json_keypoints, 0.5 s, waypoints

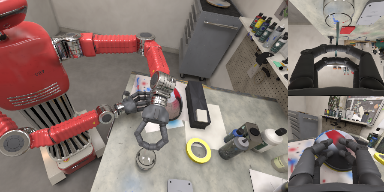R 437 458 88, 14 99 2, 96 -14 23, 14, tips 18 -15 147, 18 15 146, -18 15 147, -18 -15 147. L 667 261 183, 59 -64 -49, 74 68 0, 0, tips 18 7 130, 18 -6 130, -18 -6 131, -18 6 131. Camera 770 104 659, -48 45 -76, 58 81 11
{"right": {"points": [420.3, 338.9, 85.9, 421.1, 460.1, 84.2, 453.8, 455.2, 91.9], "thumb": [18.4, -14.9, 146.7], "index": [18.4, 15.1, 146.2], "middle": [-18.4, 15.0, 146.8], "ring": [-18.4, -15.3, 146.6]}, "left": {"points": [596.0, 337.9, 242.8, 674.1, 268.1, 183.5, 659.4, 254.5, 183.4], "thumb": [18.4, 7.3, 129.9], "index": [18.4, -5.9, 130.1], "middle": [-18.4, -6.0, 130.6], "ring": [-18.4, 5.7, 130.7]}}

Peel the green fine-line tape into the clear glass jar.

{"right": {"points": [420.4, 340.2, 85.3, 420.8, 461.4, 83.6, 453.8, 456.5, 91.4], "thumb": [18.4, -15.2, 146.6], "index": [18.4, 15.4, 146.4], "middle": [-18.4, 15.5, 147.3]}, "left": {"points": [599.4, 335.0, 198.7, 677.4, 264.4, 140.0, 662.6, 250.9, 140.0], "thumb": [18.4, 5.3, 128.6], "index": [18.4, -2.5, 127.8], "middle": [-18.4, -1.2, 127.5], "ring": [-18.4, 0.5, 127.5]}}
